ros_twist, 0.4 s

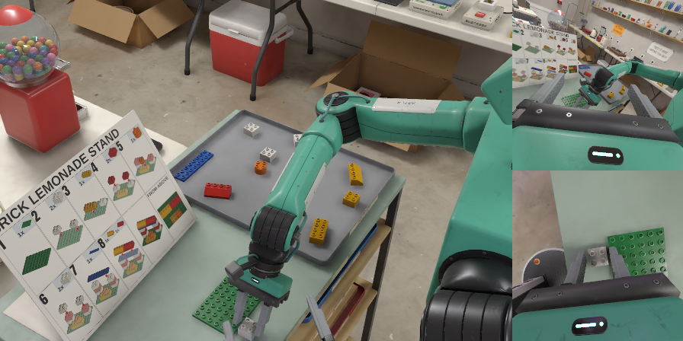R 448 174 29, 4 42 -91, 99 -10 -1, 40. L 326 342 328, 63 -77 -7, -75 -63 21, 110. Camera 118 803 1029, 34 -68 -65, -89 -46 1

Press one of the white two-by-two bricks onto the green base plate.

right_twist: {linear: {x: 0.000, y: 0.013, z: 0.045}, angular: {x: 0.00, y: 0.00, z: 0.00}}
right_gripper: {position: 0.017}
left_twist: {linear: {x: 0.000, y: 0.000, z: 0.000}, angular: {x: 0.00, y: 0.00, z: 0.00}}
left_gripper: {position: 0.110}
